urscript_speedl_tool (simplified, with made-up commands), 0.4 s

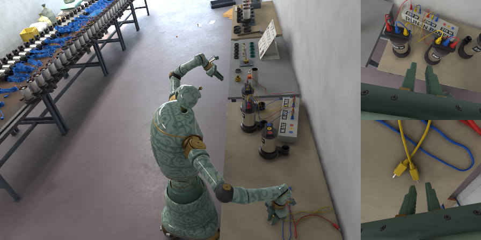R 251 1393 835, -25 96 -12, 41 -1 -91, 20. L 124 1040 1769, 64 77 -9, -13 -1 -99, 20. Base. Camera 1428, -10 61 79, 99 17 0

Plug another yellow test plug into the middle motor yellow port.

right: speedl(in_tool([0.007, 0.003, 0.040, -0.01, 0.02, 0.00]), a=5)
right: rq_move(209)
left: speedl(in_tool([0.000, 0.000, 0.000, 0.00, 0.00, 0.00]), a=5)
left: rq_move(209)
set_base([0.000, 0.000, 0.000])
